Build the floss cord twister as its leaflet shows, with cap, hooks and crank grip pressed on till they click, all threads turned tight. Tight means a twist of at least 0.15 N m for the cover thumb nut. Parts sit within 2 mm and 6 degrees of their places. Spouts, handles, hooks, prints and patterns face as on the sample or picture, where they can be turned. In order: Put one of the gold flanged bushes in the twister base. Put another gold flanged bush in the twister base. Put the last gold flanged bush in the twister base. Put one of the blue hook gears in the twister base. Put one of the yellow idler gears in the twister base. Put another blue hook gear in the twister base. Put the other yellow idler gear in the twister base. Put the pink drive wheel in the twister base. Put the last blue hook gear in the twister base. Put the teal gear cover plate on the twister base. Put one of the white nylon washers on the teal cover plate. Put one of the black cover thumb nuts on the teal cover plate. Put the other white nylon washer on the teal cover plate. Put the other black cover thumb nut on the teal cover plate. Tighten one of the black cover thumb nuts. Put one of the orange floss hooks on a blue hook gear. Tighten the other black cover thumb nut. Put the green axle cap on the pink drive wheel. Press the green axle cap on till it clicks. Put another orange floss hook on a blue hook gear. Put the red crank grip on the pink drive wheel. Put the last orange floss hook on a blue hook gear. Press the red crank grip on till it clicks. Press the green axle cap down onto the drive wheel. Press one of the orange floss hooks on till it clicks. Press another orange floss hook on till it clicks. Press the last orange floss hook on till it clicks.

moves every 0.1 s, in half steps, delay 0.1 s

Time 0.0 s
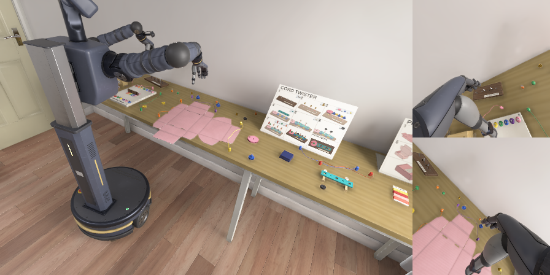C536 R496619560500600500534500594096t515488623i521606624m504606625r487607622l472604602e478558459 L408614644500600500466500406096t515512623i521394624m504394625r487393622l472396602e324595618

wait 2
Li501500500r500511501l500502501
Li502500500m501500500r500542494l502524507
Lm502500500r502564467l506554496
Li502500500r503553447l507562468
Lr502526452l504540454
Ll502514464
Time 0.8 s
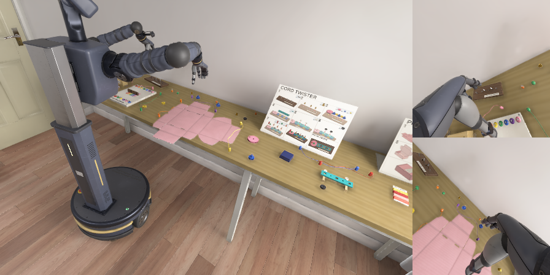C536 R496619560500600500534500594096t515488623i521606624m504606625r487607622l472604602e478558459 L408614644500600500466500406096t515512623i523395624m506394625r490460582l478458588e324595618

Lr500500493
Lr500500498l501500497
Lr500499499l501500498
Ri501500500r500489501l500498501 Ll501500498
Ri502500500m501500500r500458494l502476507
Rm502500500r502436467l506446496 Ll500500498
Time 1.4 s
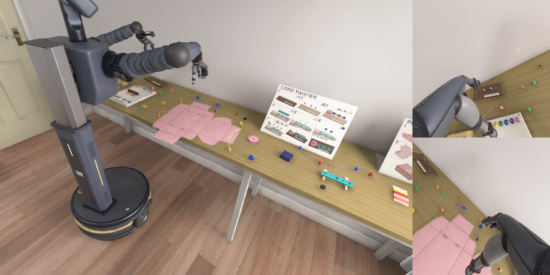C536 R496619560500600500534500594096t515488623i522605624m504606625r487601622l472603603e478558459 L408614644500600500466500406096t515512623i524395624m506394625r490460566l479462562e324595618

Rm502500500r503447447l507438468
Ri501500500r502475452l504460454
Ll500499499
Rl501500485
Rr500500498l501500497
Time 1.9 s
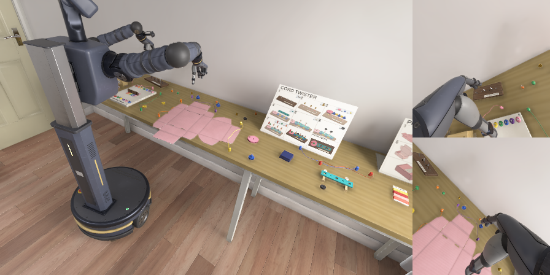C536 R496619560500600500534500594096t515488623i524605624m506606625r490540568l478539564e478558459 L408614644500600500466500406096t515512623i524395624m506394625r490460566l478461560e324595618

R500494500r500500499l501500498 L500494500
R500480500e500482500 L500480500e500482500
R500462500l500500498e500464500 L500462500e500464500
R498452499l500500498e500454500 L498452499e500454500
R498454499e500456500 L498454499e500456500
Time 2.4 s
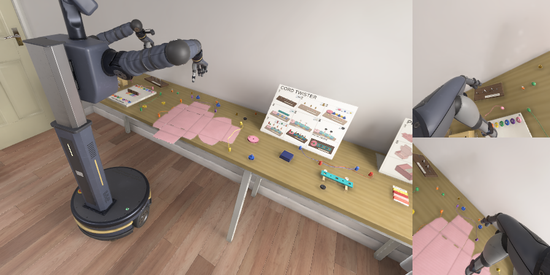C536 R496613560500600500534500594096t515488623i524605624m506606625r490540567l478539561e478552459 L408608644500600500466500406096t515512623i524395624m506394625r490460566l478461560e324589618

R500462500e500458500 L500462500e498460499
R500478500e502470501 L500478500e498472499
Re500488500
hold
hold
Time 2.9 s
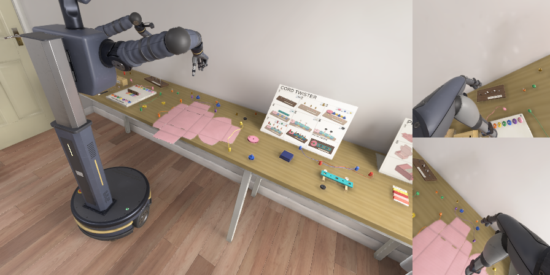C536 R496607560500600500534500594096t515488623i524605624m506606625r490540567l478539560e478546459 L408602644500600500466500406096t515512623i524395624m506394625r490460566l478461560e324584618

L500496500
hold
L496500499
L489506496e486496503
L474518490e463494508
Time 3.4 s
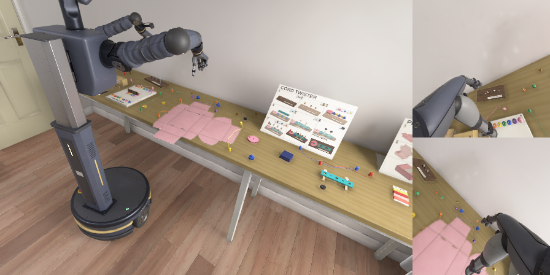C536 R496606560500600500534500594096t515488623i524605624m506606625r490540567l478539560e478546459 L408602643500600500466500406096t515512623i524395624m506394625r490460566l478461560e323583618

L452530484e443506509
L430544476e425530506
L416556469e412542501
L408562466e406544495
L406562465e400542488
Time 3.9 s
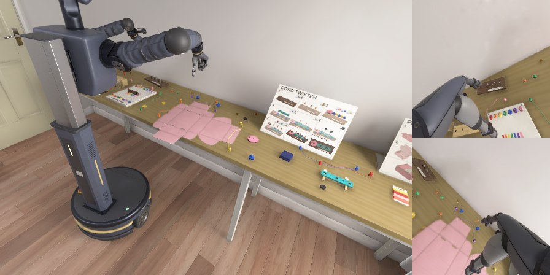C536 R496606560500600500534500594096t515488623i524605624m506606625r490540567l478539560e478546459 L392613637500600500466500406096t515512623i524395624m506394625r490460566l478461560e303590618

L410558467e406536482
L418554469e414528479
L437542474
L459528483
L481512493
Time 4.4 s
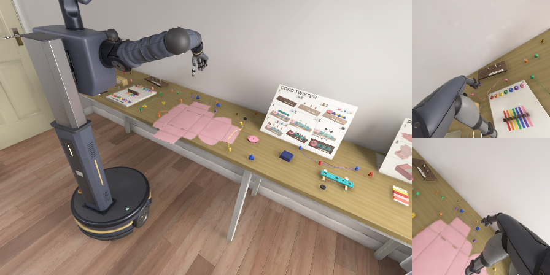C536 R496606560500600500534500594096t515488623i524605624m506606625r490540567l478539560e478546459 L371627629500600500466500406096t515512623i524395624m506394625r490460566l478461560e283597614

hold
L500500500
hold
hold
B503500496
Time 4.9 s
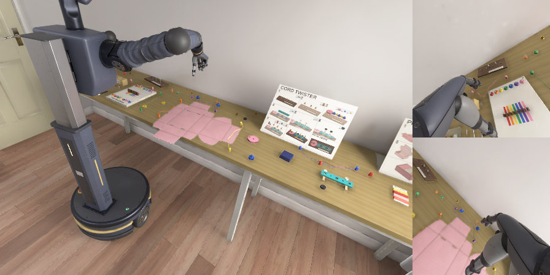C536 R496606560500600500534500594096t515488623i524605624m506606625r490540567l478539560e478546459 L370628629500600500466500406096t515512623i524395624m506394625r490460566l478461560e282598613

B512500485
B525499468
R505504504 B538498452
R509506505 L510504508 B548497441
B555497434
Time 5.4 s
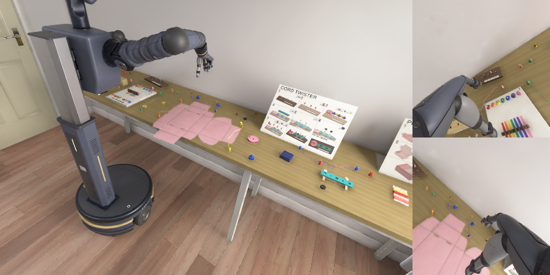C536 R508606554500600500546500589096t515488623i524605624m506606625r490540567l478539560e477546456 L392628639500600500454500411096t515512623i524395624m506394625r490460566l478461560e303598635

B557497431
L501500498 B556497431
R500498496 B552497435
B544497444
R499498497 B534498457
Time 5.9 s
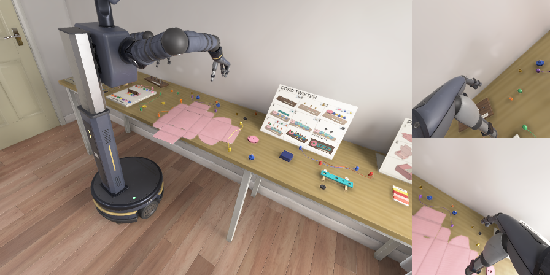C536 R530607540500600500566500575096t515488623i524605624m506606625r490540567l478539560e475546452 L438628651500600500434499425096t515512623i524395624m506394625r490460566l478461560e350598668

R496498499 B521499475
L491496497 B509499491
R491496501 L489496500
L492496499
hold
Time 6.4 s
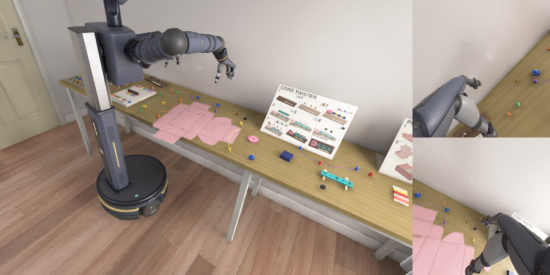C536 R533606538500600500570500572096t515488623i524605624m506606625r490540567l478539560e475546452 L445628652500600500430500428096t515512623i524395624m506394625r490460566l478461560e360597673

hold
hold
hold
hold
B500500500
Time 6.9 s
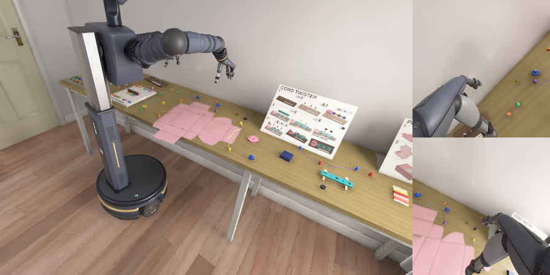C536 R533606538500600500570500572096t515488623i524605624m506606625r490540567l478539560e475546452 L446628652500600500430500428096t515512623i524395624m506394625r490460566l478461560e360598673

R506502500
R517508500502502501500e511518500
R532516501506504500500e518534498
R545524504509504499500e526548499
R557536506510504502500e537562505
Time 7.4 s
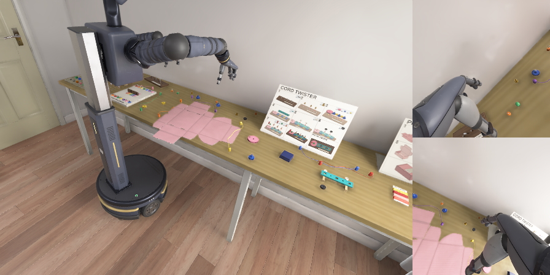C536 R539609538500600504571497570096t515488623i524605624m506606625r490540567l478539560e479552452 L446628652500600500430500428096t515512623i524395624m506394625r490460566l478461560e360598673

R566550512510506502500e543572512
R569562521508506501500e549580523
R569572532506504502500e554586533
R565580543
R559586554500498500500
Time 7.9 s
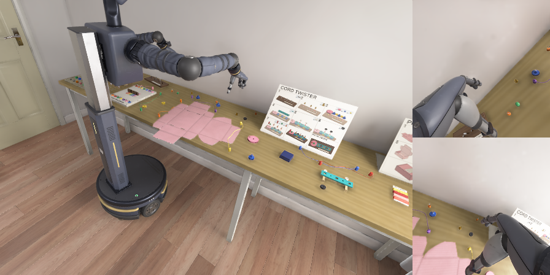C536 R557626545497599510574495567096t515488623i524605624m506606625r490540567l478539560e492574460 L446628652500600500430500428096t515512623i524395624m506394625r490460566l478461560e360598673

R551588564497496501500e553576569
R542582571494496500500e549562576
R533570576493494497500e542550577
R521562574491492495500e534544575
R515548568491492495500e526534567
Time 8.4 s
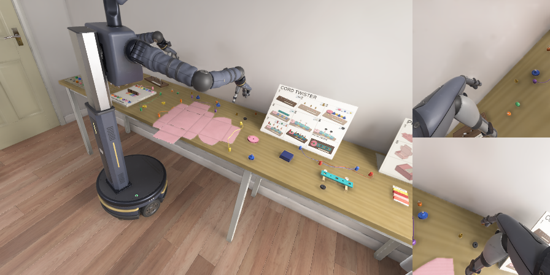C536 R567647564497600505570498571096t515488623i524605624m506606625r490540567l478539560e504591480 L446628652500600500430500428096t515512623i524395624m506394625r490460566l478461560e360597673

R511536555491494495500e520522556
R508524541493496495500e517512547
R505514526497496497500
R502506511
hold
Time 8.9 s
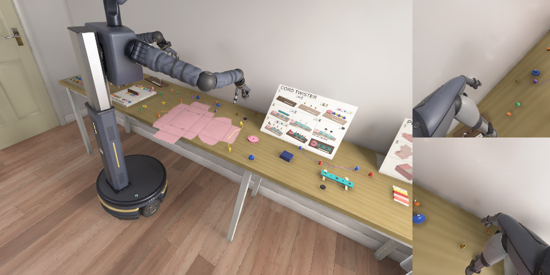C536 R569653573500600500567500574096t515488623i524605624m506606625r490540567l478539560e508594490 L446628652500600500430500428096t515512623i524395624m506394625r490460566l478461560e360598673

hold
hold
R500502500t500502501i500497501m500498500 L506506500t500498501i500503501m500502500
R500506500t500510501i500487501m500490500 L515514499500498500500t500490501i500513501m500510500
R500514500t500511501i500485501m500488500 L536530496500496500500t500489501i500515501m500512500
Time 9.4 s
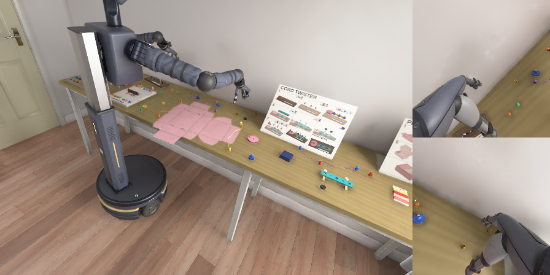C536 R569654573500600500567500574096t515491624i524601625m506603625r490540567l478539560e508594490 L448629652500600500431500428096t515509624i524399625m506397625r490460566l478461560e361598673

R500520500498500499500t500514501i500488500m500488500 L555548495500494500500t500486501i500512500m500512500
R500526500t500512500i500490500m500488500 L575562494500490500500t500488500i500510500m500512500
R500532500t500512500i500489500m500488500 L588570494500486500500t500487500i500511500m500512500
R501540498t500512500i500489500m500488500 L591574491501486498500t500488500i500511500m500512500
R501544498t500512500i500489500m500488500 L591578491501486498500t500488500i500511500m500512500e578528456
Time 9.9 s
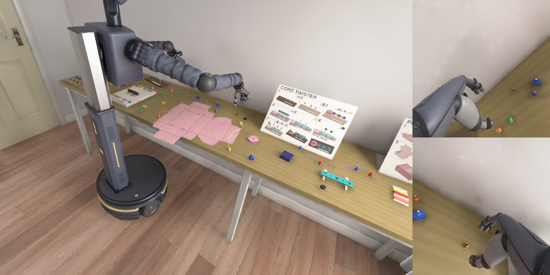C536 R569662573500600500567500574057t515510624i524581626m506584625r490540567l478539560e507597492 L467645650499600499438499422057t515489624i524419626m506416625r490460566l478461560e379607666

R500542500t500511500i500489500m500488500 L586582492501486498500t500489500i500511500m500512500
R497540501t500509500i500494500m500489500 L575586494501488498500t500491500i500506500m500511500
R498534499t500502500i500495500m500495500 L555590495501490498500t500498500i500505500m500505500
R498526499t500503500m500497500 L537584497501492498500t500497500m500503500
R500518500t500500499 L518564498t500499500
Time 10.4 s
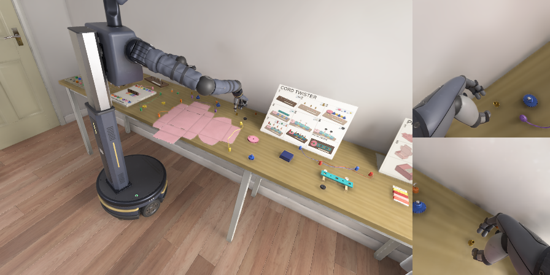C536 R569672573500600499567500574035t515521625i524570626m506571625r490540567l478539560e507601494 L485668649500600500446499416034t515479625i524430626m506429625r490460566l478461560e394615653

R499510502t500505499i500497499m500497499r500500498l501500498 L504538500501498498500t500494499i500504499m500503499r500500497l501500498
R499504502t500502500i500500499m500499500r500500499l501500499 L499516502t500498500i500501500m500501500r500500499l501500500
Rt500503500i500498500m500498500
Rt500504500i500498500m500498500r500501498l500500498 Li500498500r500500501l500500501
Rt499500500i500501500m500501500r500500501l500500501
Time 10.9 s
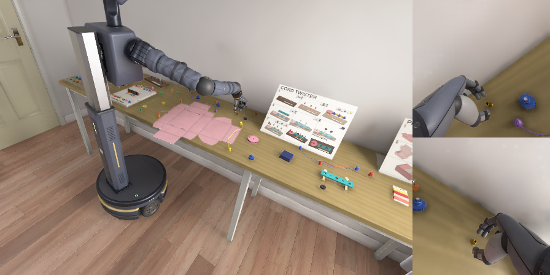C536 R569673573500600500567500574028t515525624i524568625m506568625r490540565l479539559e507602494 L485673649500600500447500415030t515476625i524431626m506431625r490460566l479461560e394617651

R500500500t500499500l500500501 L500500500
R500510500 L502510501e505496498
R500520500 L504520501
R500528500 L504528501
R499532502 L500532500
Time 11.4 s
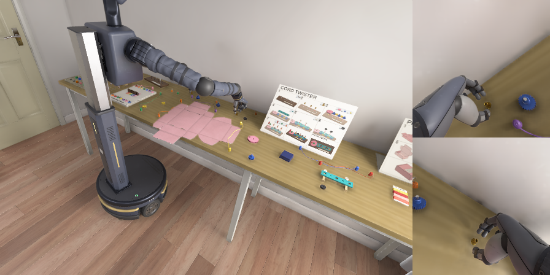C536 R569677573500600500567500574031t515524624i524570625m506570625r490540566l479539560e507603496 L486677649500600500447500415031t515476625i524430625m506431625r490460566l479461560e395618650

R500532500 L500530500
R500528500 L499528502
R500520500500500500500 L500518500
Rt500503500m500499500r500500499l500500499 L497520501
Rt501505500i500499500m500497500r500500497l500500497 L501520503501500503500m501500500
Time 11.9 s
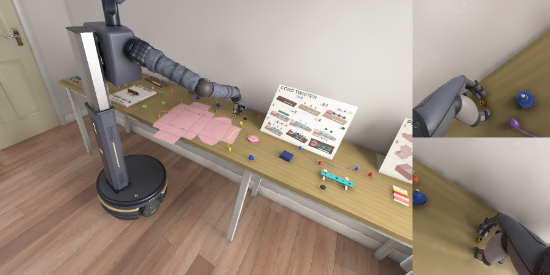C536 R569680573501600500567499574031t515524624i524570625m506570625r490540566l479539560e506606498 L486680649501600500447500415030t515475624i524430625m506431625r490460566l479461560e395619649

Rl501500497
Rm500498499r500500497
R502518501i500498500r500500497l501501498 L499518502m500499500
R502512501i500499500l500501498 L499512502
R502504501t500503500m500501501r500501498 L499504502
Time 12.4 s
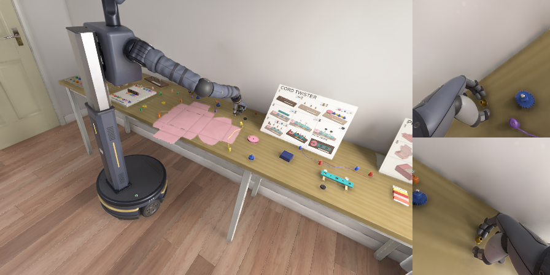C536 R569680573500600500567500574027t515525624i524568625m506567624r490540562l479540556e506606497 L486680649501600500446500416029t515475624i524430625m507430625r490460566l479461560e395619649

R502496501t500502500 L499496502
R500490500t500501500m500501501r500501501l500500501 L500490500t500502500
R500488500t500497500i500502500m500502500r500500502l500500502 L500488500
Lt499500500
Rr500500502l500500502
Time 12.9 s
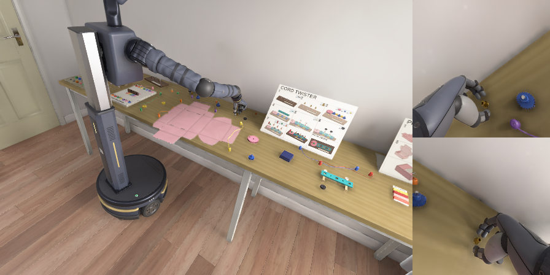C536 R569678573500600500567500574029t515525624i524569625m506569625r490541562l478540557e506605496 L486678649500600500447500415031t515477624i524430625m506430625r490460566l479461560e395619649

Rr500500502l500500502 Lt500499500
Rt500504500i500497500m500496500r500500503l501499503 Lt500496500i500504500m500504500
Rl501499502 Lt500495500m500505500
Ri500496500m500496500 Lt500495500i500504500
Rt500504500i500496500m500495500 Lt500495500i500505500m500505500
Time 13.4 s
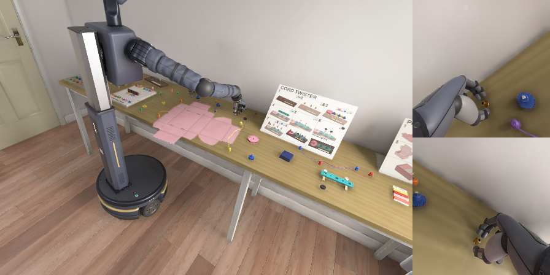C536 R569678573500600500567500574024t515528624i524567625m506566625r490541566l479539560e506605496 L486678649500600500447500415023t515472624i524434625m506434625r490460566l479461560e395619649

Lt500496500m500505500
Rt500503500i500496500m500495500 Lt500496500i500505500m500505500
Rt500503500i500496500m500495500 Lt500496500i500505500m500505500
Rt500503500m500495500 Lt500496500i500505500m500505500
Rt500503500i500496500m500495500 Lt500496500i500505500m500505500
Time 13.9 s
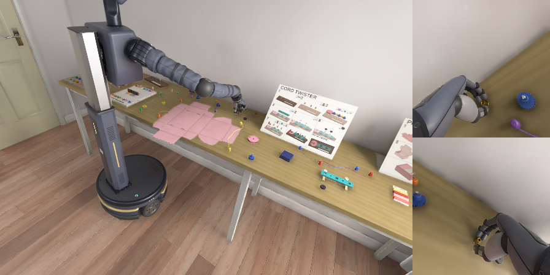C536 R569678573500600500567500574013t515532624i524561625m506559625r490541566l479539560e506605496 L486679649500600500447500415009t515466624i524441625m506442625r490460566l479461560e395619649

Rt500504500i500496500m500495500 Lt500495500i500505500m500505500
Ri500496500m500495500 Lt500495500i500505500m500505500
Rt500504500i500496500m500495500 Lt500500499i500505500m500500499
Rt500504500i500496500 Lt500496498i499502499m500502498
Rt500499500i500497500m500499500 Lt500493497m499503498r500500498l500500498
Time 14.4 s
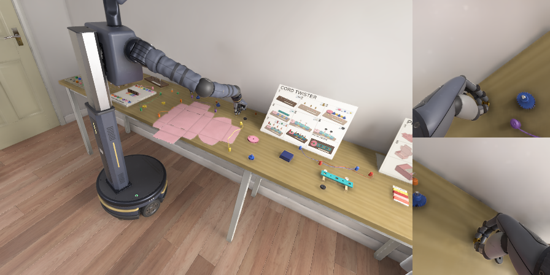C536 R569678573500600500567500574004t515536625i524556625m506552626r490541566l479539560e506605496 L486678649500600500447500415004t515465624i524447626m507445625r490460566l479461560e395619649

Rt500504499i499499499m500499499l500500499 Lt501493498r500500497l501500497
Rt500506498i499499499m500498499r500500497l500500497 Lt501495499m500503499
R498498499t501508498i499498499m500497499 Lt500496499r500500497l501500497
R498492499t501506498r500500497 L500496500r500499498l500499498
R498482499i499495499r500500497l501501498 L498490499m500502499r500499498
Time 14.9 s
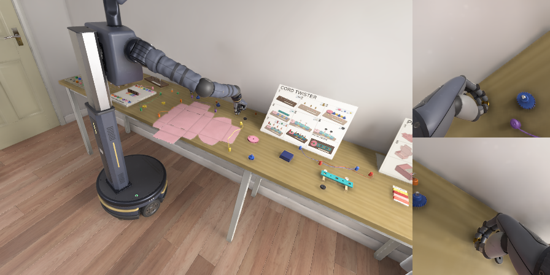C536 R569678573500600500567500574001t515538624i524557626m506550625r490540563l479539557e506604496 L486678649500600500447500415003t516463624i524445625m507445625r490460562l479461556e395619649

R494466504l501501498 L498482499
R482454508i499494498r500500497l500501498 L498478499
R451446522e502472477 L497470501e499484515
R422446537e502474477 L492462505500502500500
R403452547i499496499m501500500r500501499l500500499e500482483 L481454512500506500500
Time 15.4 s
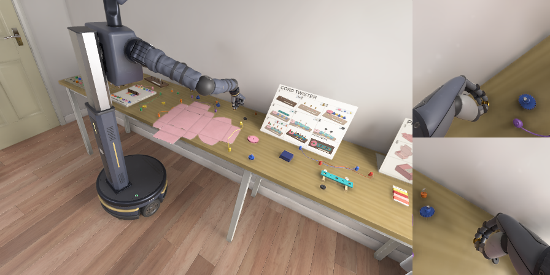C536 R560666578500600500567500574000t515537624i524556625m506549625r490540560l478540555e507599491 L485672649500600500446500416003t516463624i524445625m507445625r490459561l479460555e394616652

R396462551 L468452518500510500500
R391468551 L459452523500512500500i500503499r500500499l500500499
R391472551 L452456527500512500500t499495499
R391474551 L446460529500512500500
R391476551 L445464528499512502500r500499499
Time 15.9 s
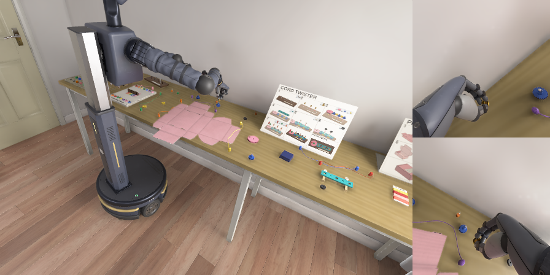C536 R531658591501600500567500574001t515538624i524557626m507550625r490541559l478540554e507600493 L474660655500600501438501422003t515463624i524445625m507445625r490459560l478460554e381611662

R391476551 L446466529499512502500e440474535
R394476550 L449468528500512500500t500495498
R402478547e506516558 L457474523498510499500m500503499
R414480541 L468478518
R440484529 L478484513499504502500
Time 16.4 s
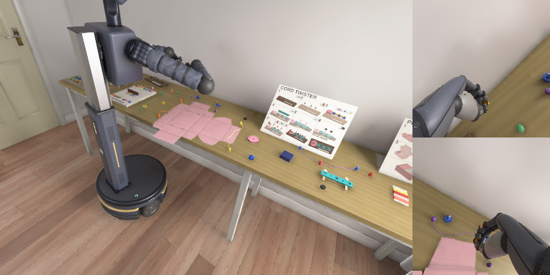C536 R505651603501600500567500574001t515538624i524557626m507550625r490541559l478540554e508605506 L462652662500600500431500427003t515463624i524445625m507445625r490458560l478460554e367606669

R466492517 L486490508
R486496508
Ri499494498m499500500
hold
hold
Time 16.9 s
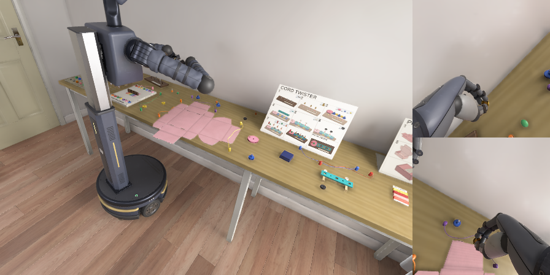C536 R500650606500600500567500574000t515538624i524556626m506550625r490541559l478540554e508606510 L460651663500600500430500428003t515463624i524445625m507445625r490458560l478460554e365605670

B500500501
Rt501503499i499496498m500501500 B500500508
B500500522
R497500501r500500501l501500501 L497500501 B499500538
Rt502503500 B499500552
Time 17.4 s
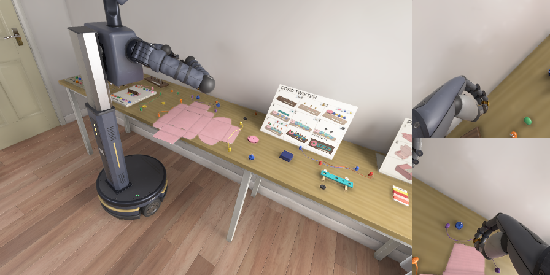C536 R496650612500600500563500578001t515537624i524556625m506550625r490541559l478540554e510606517 L453651667499600500434500424003t515463624i524445625m507445625r490458560l478460554e358605669

L495500502 B499500563
L496498500t501495499i499503499m499504498r500500499l500499499 B499500570
R499500502 L497500501 B499500573
B499500572
B499500568
